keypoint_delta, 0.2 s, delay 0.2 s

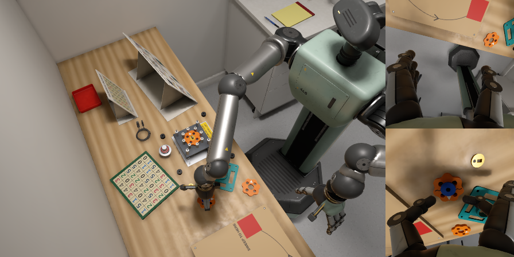R 10 1172 372, 1 100 1, -9 -1 100, 49, tips 0 -36 133, 23 101 131, 0 31 131, -23 102 129. L 369 946 254, 0 100 0, -60 0 80, 126, tips 0 76 145, 23 -74 147, 0 -74 147, -23 -74 147. Base. Camera 1222, -3 86 51, 100 4 0

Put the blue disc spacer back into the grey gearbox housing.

R501517499498500503498500494t500503497i500502498m500498499 L500500501 B500500500
